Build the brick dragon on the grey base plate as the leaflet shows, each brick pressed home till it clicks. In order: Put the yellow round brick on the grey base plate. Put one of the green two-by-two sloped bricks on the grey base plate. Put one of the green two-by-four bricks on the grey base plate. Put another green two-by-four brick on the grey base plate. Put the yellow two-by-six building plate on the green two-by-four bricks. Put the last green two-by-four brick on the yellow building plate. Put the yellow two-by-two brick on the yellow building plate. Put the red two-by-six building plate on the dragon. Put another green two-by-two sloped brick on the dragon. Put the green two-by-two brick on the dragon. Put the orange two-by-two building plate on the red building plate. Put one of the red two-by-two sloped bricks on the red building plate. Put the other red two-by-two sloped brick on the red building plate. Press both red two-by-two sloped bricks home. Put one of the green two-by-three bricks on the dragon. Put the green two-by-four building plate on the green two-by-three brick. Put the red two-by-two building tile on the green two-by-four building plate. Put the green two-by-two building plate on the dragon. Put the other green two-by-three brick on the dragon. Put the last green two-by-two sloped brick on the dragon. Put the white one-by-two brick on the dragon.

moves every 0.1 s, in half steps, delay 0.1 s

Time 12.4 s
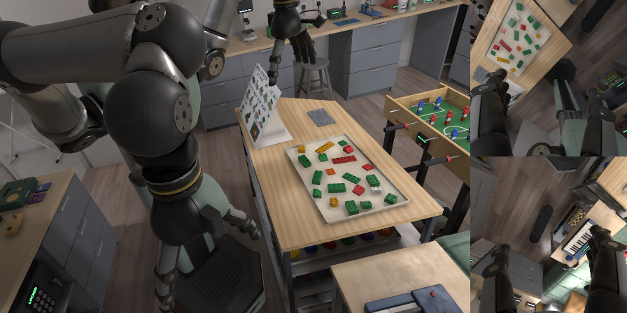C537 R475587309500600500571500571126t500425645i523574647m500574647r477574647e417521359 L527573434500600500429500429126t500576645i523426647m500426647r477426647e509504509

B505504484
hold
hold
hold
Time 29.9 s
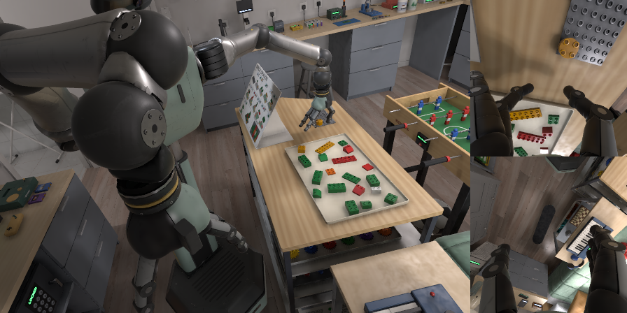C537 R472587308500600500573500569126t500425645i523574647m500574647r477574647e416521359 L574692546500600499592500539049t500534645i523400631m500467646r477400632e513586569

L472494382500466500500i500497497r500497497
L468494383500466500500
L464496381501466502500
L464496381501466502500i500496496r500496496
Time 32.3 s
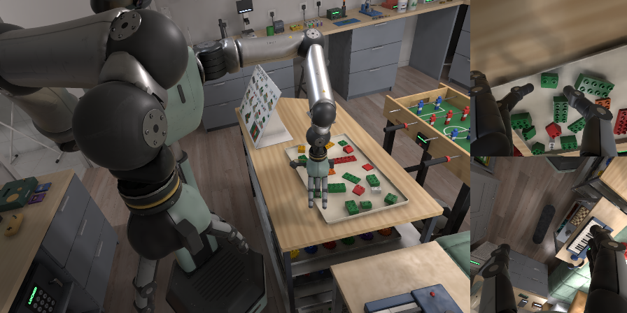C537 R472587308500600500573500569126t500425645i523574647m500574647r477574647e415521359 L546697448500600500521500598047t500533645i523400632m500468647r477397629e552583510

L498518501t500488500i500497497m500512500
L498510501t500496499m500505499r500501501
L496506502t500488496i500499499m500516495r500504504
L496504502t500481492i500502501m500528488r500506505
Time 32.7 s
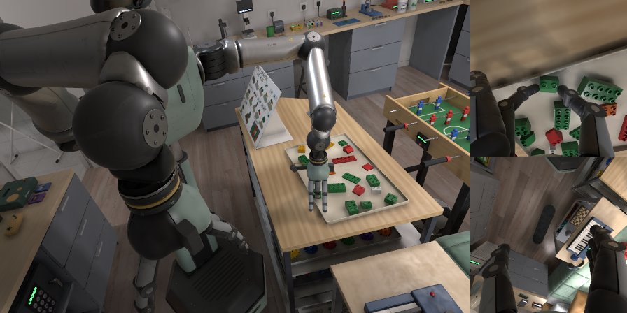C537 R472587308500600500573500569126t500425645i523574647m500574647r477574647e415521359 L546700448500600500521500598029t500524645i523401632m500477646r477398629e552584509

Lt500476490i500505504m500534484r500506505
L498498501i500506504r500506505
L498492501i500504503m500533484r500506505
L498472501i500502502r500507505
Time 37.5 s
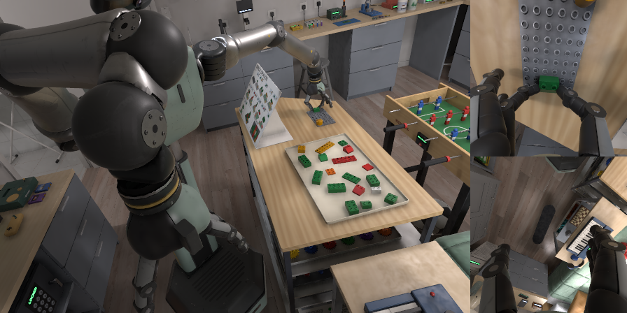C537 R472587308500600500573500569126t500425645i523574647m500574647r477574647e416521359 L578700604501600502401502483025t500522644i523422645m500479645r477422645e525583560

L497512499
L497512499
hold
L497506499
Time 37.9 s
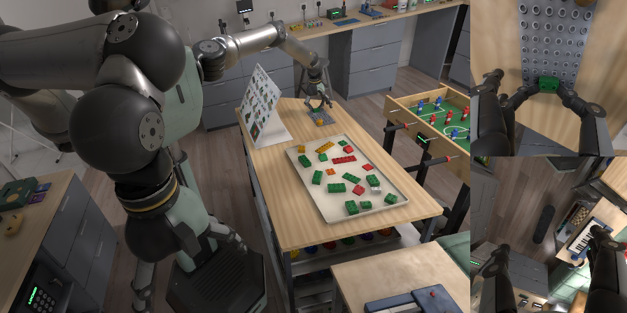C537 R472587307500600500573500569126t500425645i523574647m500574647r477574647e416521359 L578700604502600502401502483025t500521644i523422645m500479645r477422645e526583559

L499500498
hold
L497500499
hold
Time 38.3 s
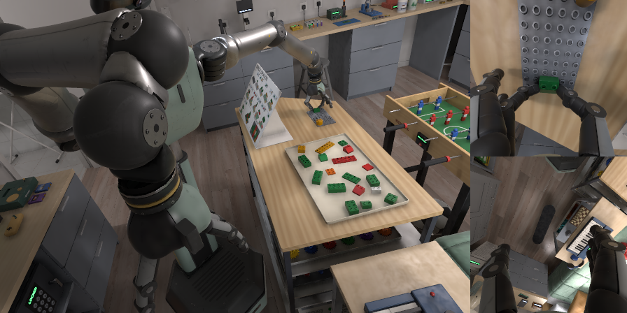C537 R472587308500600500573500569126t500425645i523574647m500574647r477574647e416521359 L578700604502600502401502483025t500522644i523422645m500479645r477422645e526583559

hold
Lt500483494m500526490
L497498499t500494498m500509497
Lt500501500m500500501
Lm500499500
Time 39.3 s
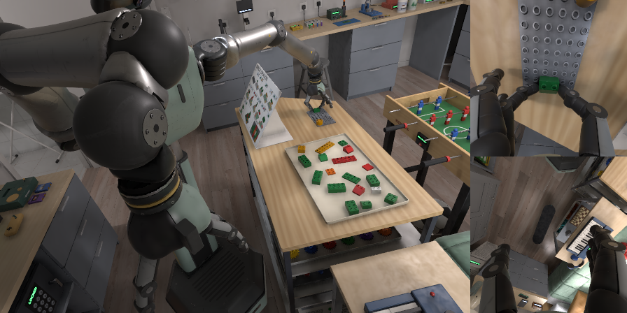C537 R472587308500600500573500569126t500425645i523574647m500574647r477574647e416521359 L579700604502600502401502483030t500524644i523422645m500477646r477422645e526582559

L493454488500508500500t500514500i500486492m500487500r500484490e482464518
Re506502503 L486454456500524500500t500513500i500487491m500487500r500487491e480444517
L480466418500540500500t500513501i500490493m500488501r500490493
L478476390498552501500t500513501i500492494m500488501r500493495
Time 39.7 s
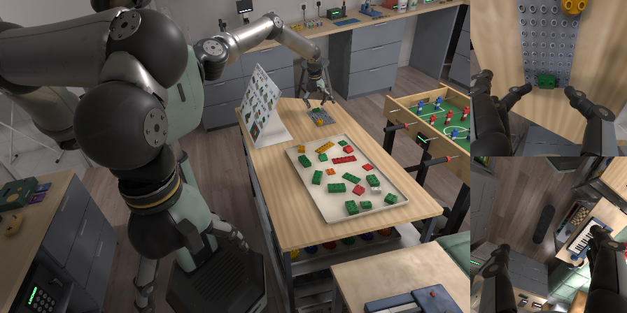C537 R472587308500600500573500569126t500425645i523574647m500574647r477574647e415520358 L577693600502600502400502491056t500537644i523408637m500463646r477407636e522574563

L476490382498554501500m500492500r500495497
L474498378498556501500t500506500i500496497r500495496
L473498381498554501500i500497498
L472498379498554501500i500497498
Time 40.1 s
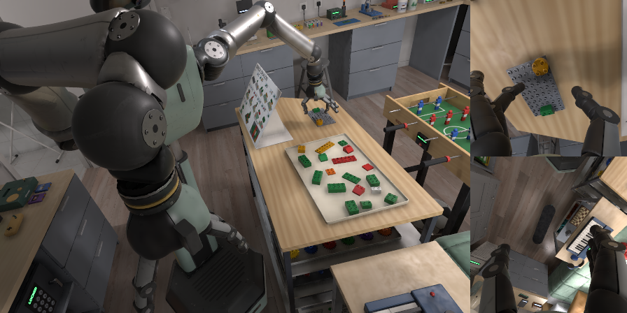C537 R472587308500600500573500569126t500425645i523574647m500574647r477574647e415520359 L572691571502600501407502536079t500549645i523400631m500452647r477398630e517562565

L473498381500554500500r500498498
L471498380500554500500
L471496380499554503500
L473496381499554503500
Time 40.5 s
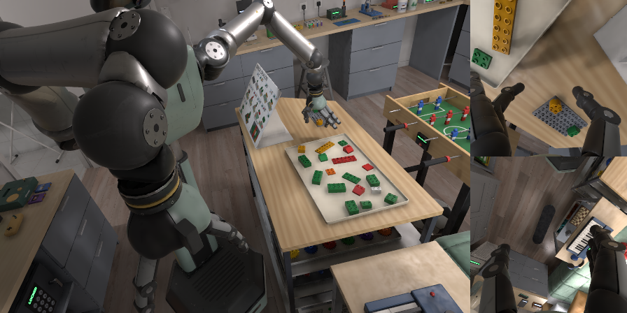C537 R472587308500600500573500569126t500425645i523574647m500574647r477574647e415520359 L566691545502600500429501571080t500550645i523398629m500452646r477400631e519562564

L472498379498554501500
L472500379500554500500r500497497
L473498383500554500500
L472498379500554500500
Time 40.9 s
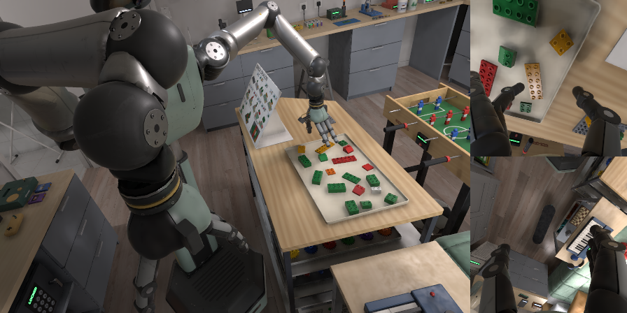C537 R472587308500600500573500569126t500425645i523574647m500574647r477574647e415520359 L562690522501600500459501591080t500550645i523398629m500452646r477400631e523566561

L472498379500554500500
L472498379501554502500
L473496381501554502500
L475496384500552500500
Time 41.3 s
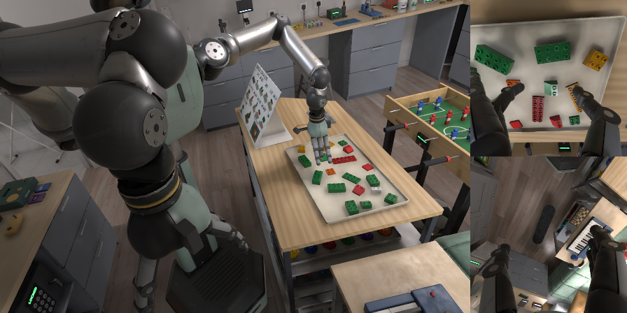C537 R472587308500600500573500569126t500425645i523574647m500574647r477574647e415520359 L556690495500600500500500600080t500550645i523398629m500452646r477400631e532578553

L476500395500548500500
L480518423500538500500
L486532453500524500500e520538453
L492524480500512500500
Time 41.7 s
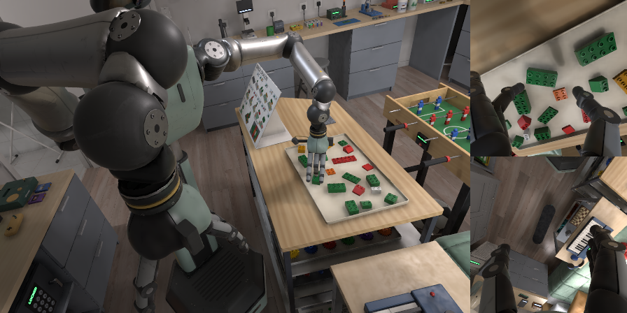C537 R472587308500600500573500569126t500425645i523574647m500574647r477574647e415520359 L552692473500600500535500594080t500550645i523398629m500452646r477400631e540592540

hold
hold
hold
L497510499t500499500m500502500r500498498
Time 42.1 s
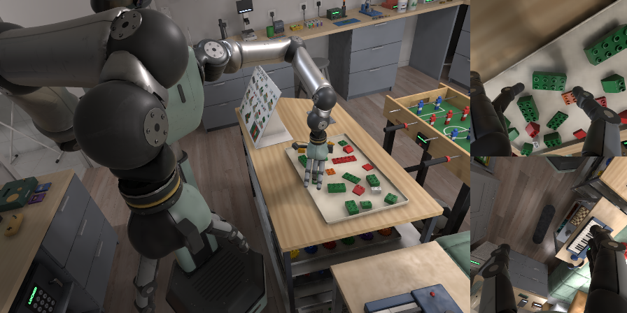C537 R472587308500600500573500569126t500425645i523574647m500574647r477574647e415520359 L551695470500600500540500592080t500550645i523398629m500452646r477400631e541594537

L497520499t500495500m500506500
L496522502t500492500m500509500
L496518502t500489500m500511500r500497497
L498514501t500491500m500511500
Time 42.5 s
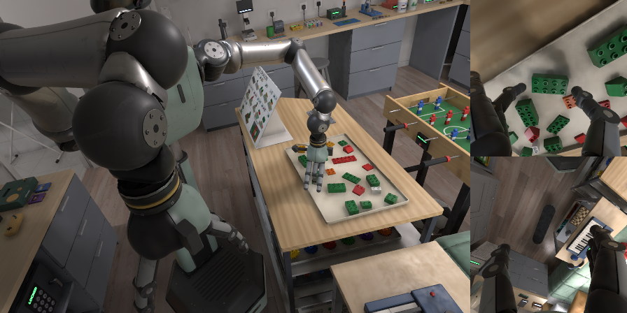C537 R472587308500600500573500569126t500425645i523574647m500574647r477574647e415521359 L551699470500600500540500592070t500545645i523398629m500458646r477401632e541596536

L497506499t500493500m500505500
Lt500501500m500501500
Lt500491499i500503502m500515498r500498498
L498498501t500481496i500506505m500529492r500501501
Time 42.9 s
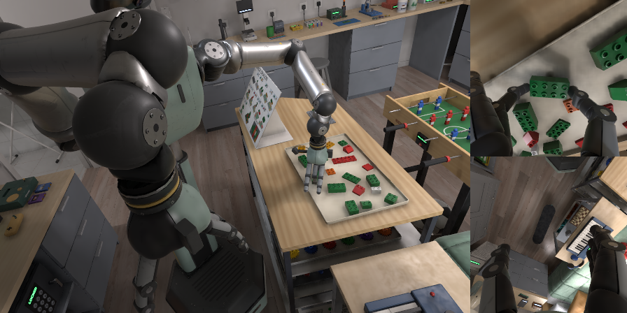C537 R472587308500600500573500569126t500425645i523574647m500574647r477574647e415521359 L551701470500600500540500592061t500541645i523398629m500462647r477401632e541597536

L498492501t500474494i500506505m500538488r500504503
L498472501i500506505r500506504
L500454509t500473493i500506505m500538487r500506505
L510456540500508500500i500507505r500507504
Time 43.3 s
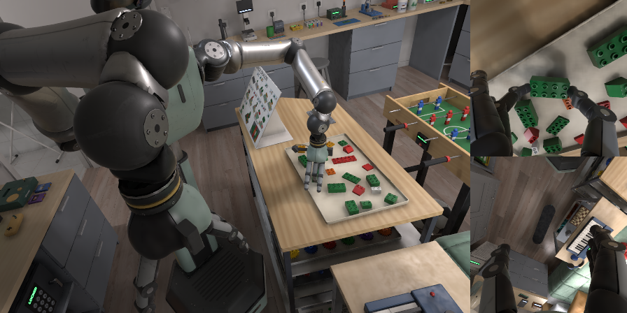C537 R472587308500600500573500569126t500425645i523574647m500574647r477574647e415521359 L551697470500600500540500592057t500539645i523404635m500465646r477406636e541596536

L520468573500518500500i500507504r500507504
L529480598500524500500t500474494i500506504r500507504
L533490614500526500500i500507504r500507504
L535494617500528500500i500507504r500507504
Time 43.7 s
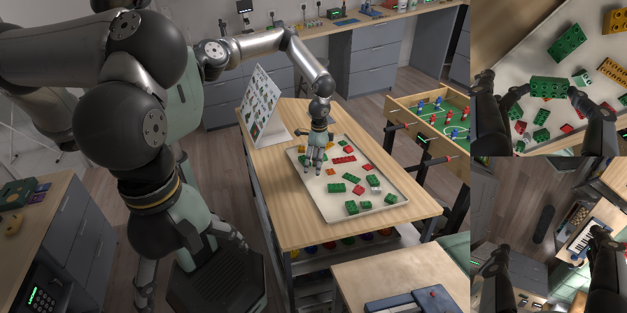C537 R472587308500600500573500569126t500425645i523574647m500574647r477574647e415521359 L557691491500600500554500584057t500539645i523413641m500465646r477415642e534582550

L535494615500528500500
L535494613497526499500
L535494617499526498500i500503501m500537488r500503501
L532494617500528500500e472468524
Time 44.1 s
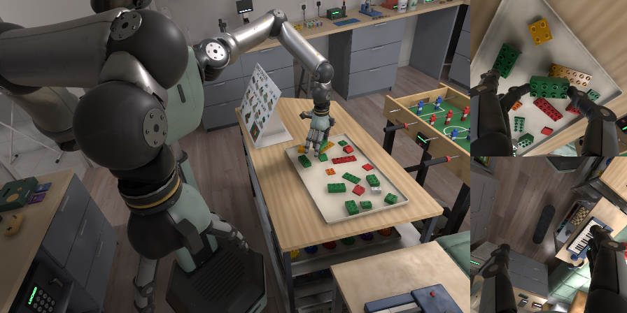C537 R472587308500600500573500569126t500425645i523574647m500574647r477574647e416521359 L565691513500600500568500573057t500539645i523418643m500465646r477420644e528573557

L532494617500528500500t500475494i500503501e474474520
L530494617499526498500e479478516
L526496618499526498500e489480506
L526496618500528500500e495490503
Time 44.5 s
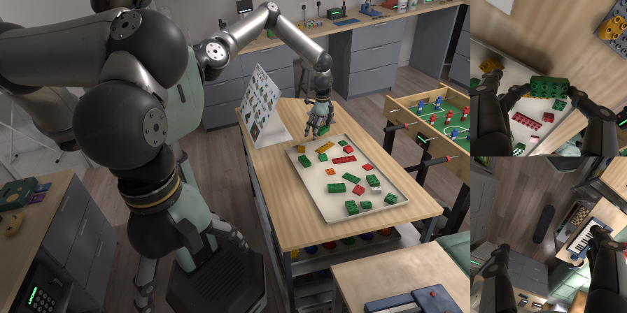C537 R472587308500600500573500569126t500425645i523574647m500574647r477574647e416521359 L572690539500600500582500557057t500539645i523421644m500464646r477422645e522566562

L523496621502528499500
L520496616499526498500
L515496623499528498500
L513496620501528497500
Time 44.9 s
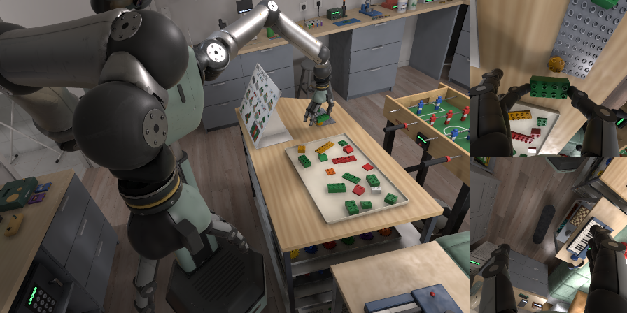C537 R472587308500600500573500569126t500425645i523574647m500574647r477574647e416521359 L577689569500600499593501536057t500539645i523421645m500464646r477422645e521564562

L510498614502526499500
L508498602500522500500
L505500583499518498500
L502510555501512497500
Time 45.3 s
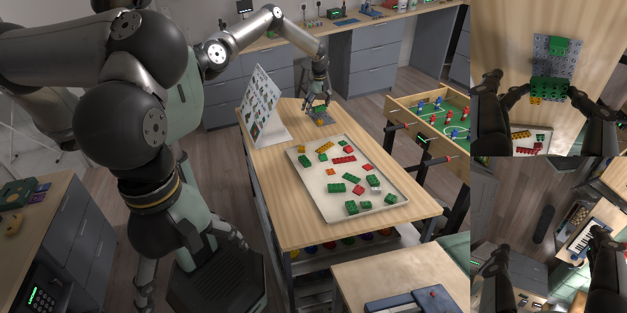C537 R472587308500600500573500569126t500425645i523574647m500574647r477574647e416521359 L580689590499600499598501521057t500539645i523421645m500465646r477422645e524568560

L499520528502506499500
L498516510502502499500
hold
hold
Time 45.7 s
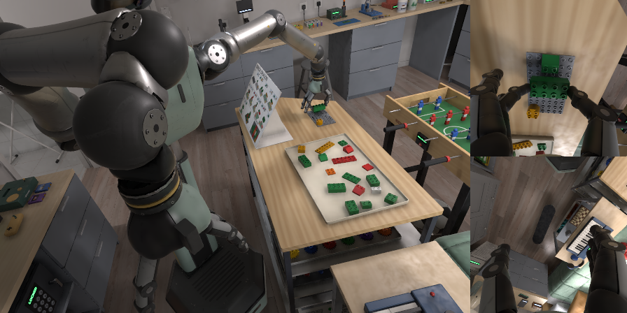C537 R472587308500600500573500569126t500425645i523574647m500574647r477574647e416521359 L580693595500600500599500516057t500539645i523421645m500464646r477422645e526573559

hold
L496500500502500499500
L496504500503500501500
L496506500
L497510499
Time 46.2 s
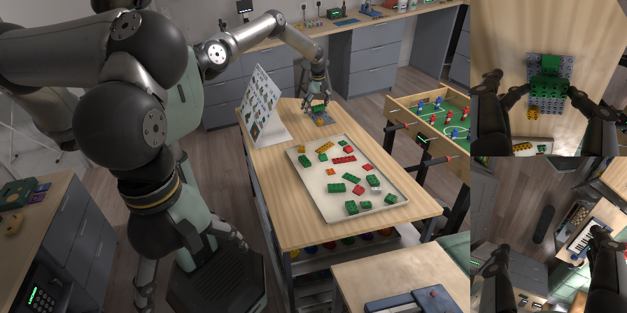C537 R472587308500600500573500569126t500425645i523574647m500574647r477574647e416521359 L580694595500600501599500516057t500539645i523421645m500465646r477422645e526574559

L497514499
L496516502
L497514504
L496514502
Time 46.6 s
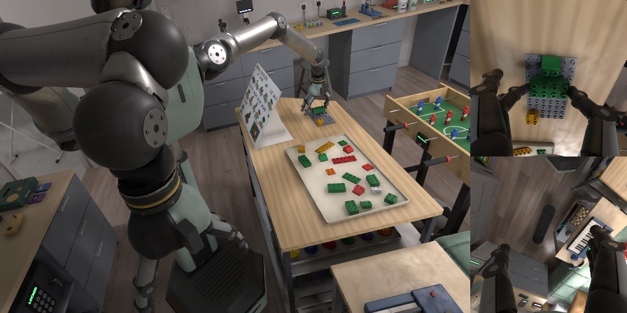C537 R472587308500600500573500569126t500425645i523574647m500574647r477574647e416521359 L580697596500600501599500516057t500539645i523421645m500464646r477422645e527576558

L496510502
L498506501
hold
hold
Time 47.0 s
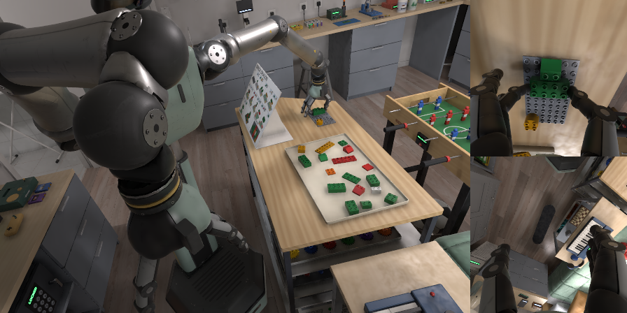C537 R472587308500600500573500569126t500425645i523574647m500574647r477574647e416521359 L580699596500600501599500516057t500539645i523421645m500464646r477422645e528578558

L497502499
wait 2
L497508499
L497514499502500499500
L497520499
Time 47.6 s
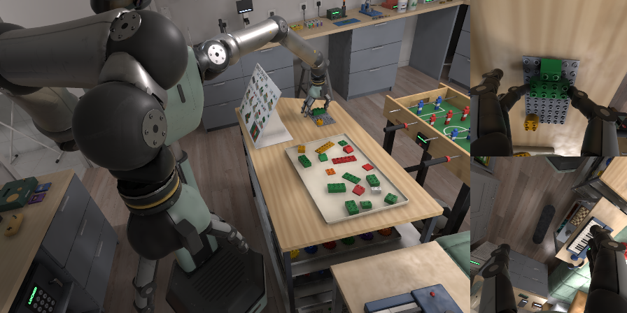C537 R472587308500600500573500569126t500425645i523574647m500574647r477574647e416521359 L580700596500600501599500516057t500539644i523421645m500464646r477422645e528579557

L497526499
hold
L497518499
L497508499
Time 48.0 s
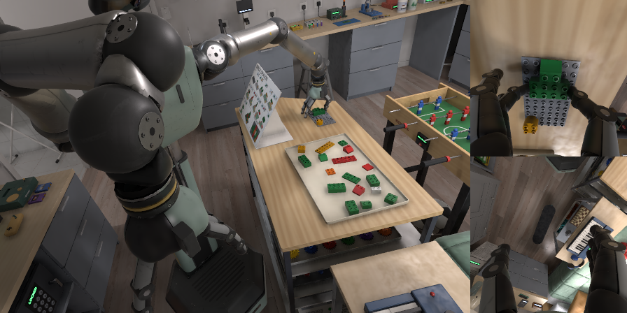C537 R472587307500600500573500569126t500425645i523574647m500574647r477574647e416521359 L580701596500600502599499517057t500539644i523421645m500464646r477422645e528580557

L496500497
L497500499
hold
hold
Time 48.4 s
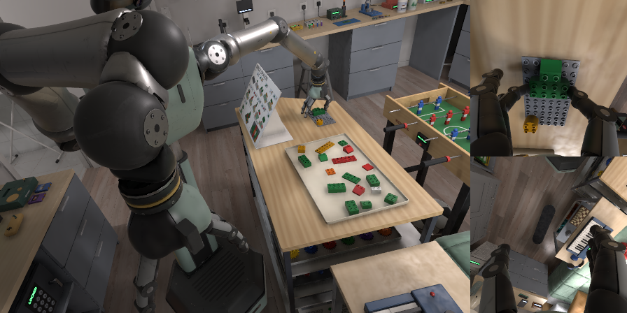C537 R472587308500600500573500569126t500425645i523574647m500574647r477574647e416521359 L580700596500600502599500517057t500539644i523421645m500464646r477422645e528579557

hold
L497500499t500481496m500530492
L497498499t500493500m500510499
Lt500501500m500500501
Lm500499500
hold
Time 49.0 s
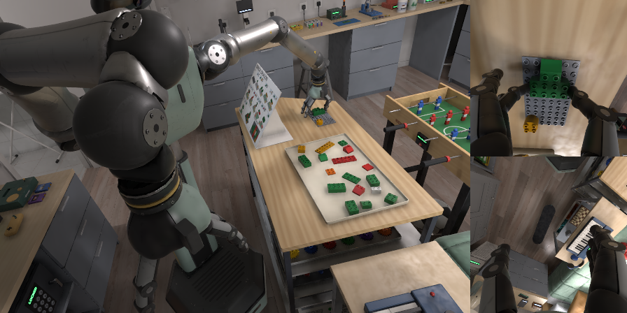C537 R472587308500600500573500569126t500425645i523574647m500574647r477574647e416521359 L580700596500600502599500517060t500540645i523421645m500463647r477422645e528579557

Lt500501500m500500499
Lt500503500m500498500
L497496499t500507500i500492496m500493500r500492496
L496488500i500484491m500493500r500486492
L496480500t500504500i500484490m500495500r500486492
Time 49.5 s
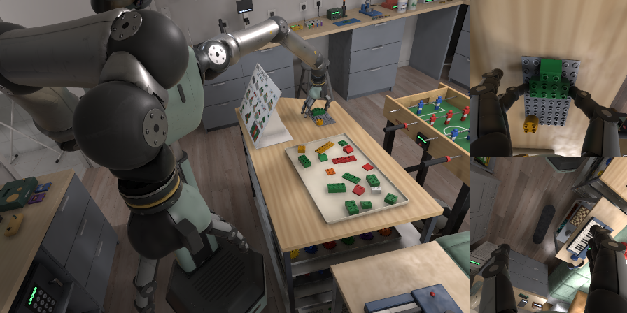C537 R472587308500600500573500569126t500425645i523574647m500574647r477574647e416521359 L580700596500600502599500516068t500544644i523418643m500458646r477419643e528578558

L498472501t500500501i500485490m500499500r500487491
L498470501t500499500i500490492r500489492
L497480499t500499500i500493494r500491494
Li500496497r500493495
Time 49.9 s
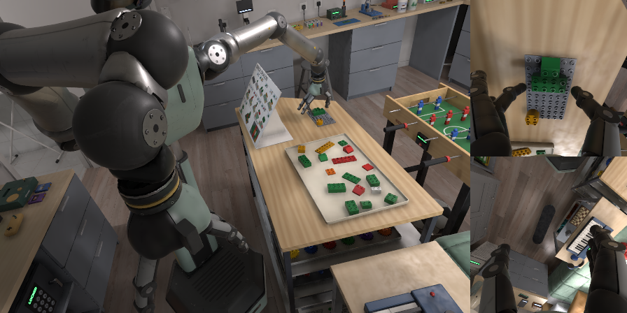C537 R472587308500600500573500569126t500425645i523574647m500574647r477574647e416521359 L580695596500600502599500516073t500547645i523401632m500456646r477403633e526574559

hold
Li500499499
L497496499t500498500m500502500
L495486487t500495500m500506500
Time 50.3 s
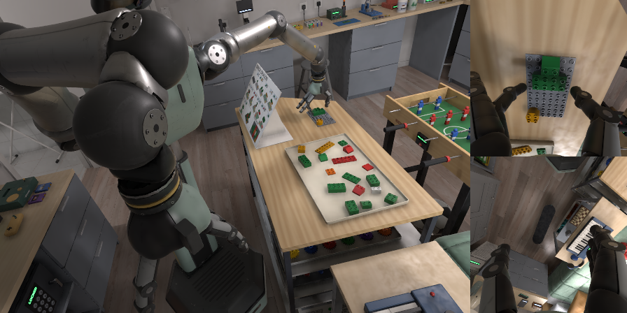C537 R472587308500600500573500569126t500425645i523574647m500574647r477574647e416521359 L580695596500600502599500516072t500546645i523398630m500456646r477398629e526574559

L497476468t500492500i500498498m500509500
L497482438500498500500t500489500m500510500
L496492412498496501500t500494500i500497497m500509500
L496498394t500499500i500496496m500500501
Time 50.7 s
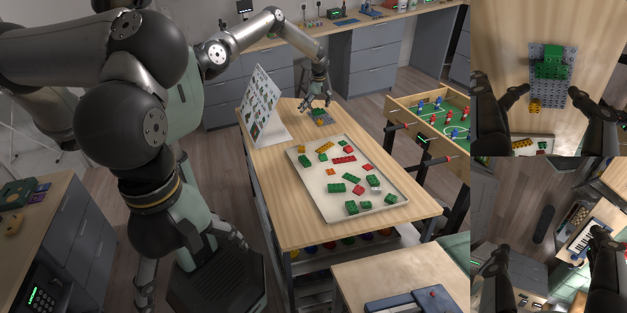C537 R472587308500600500573500569126t500425645i523574647m500574647r477574647e416521359 L580692586500600502598500518056t500538645i523401633m500465646r477398629e524568560

L496498385500496500500t500499500m500501500e495492503
L491498380t500498500m500503500e496502505
L489496381498496501500t500489498i500498498m500517496r500502501
L482498385498496501500t500499500i500495496m500501500r500500499
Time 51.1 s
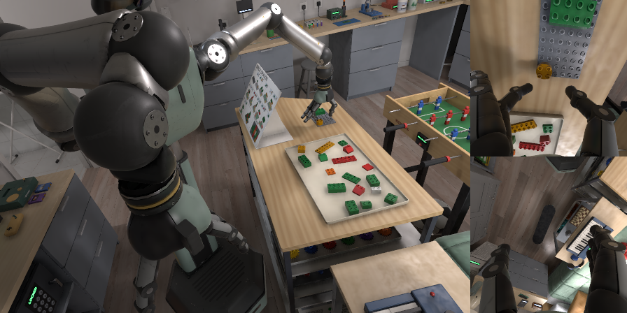C537 R472587308500600500573500569126t500425645i523574647m500574647r477574647e416521359 L579692560500600502598500520051t500536645i523402633m500468646r477398630e523566561

L472500386t500498500m500501500r500499499
L461498387500496500500t500502501i500496496m500492502
L452498392i500496497
L441498397498496501500
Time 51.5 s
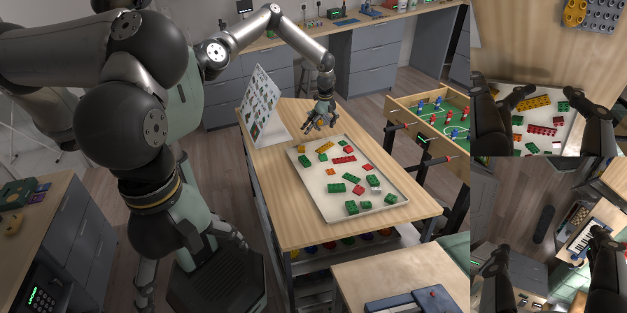C537 R472587308500600500573500569126t500425645i523574647m500574647r477574647e416521359 L574692538500600501597500523045t500533645i523400631m500471646r477397629e524567560

L432498405m500499500
L422498408500496500500
L420498413
L423500418500498500500
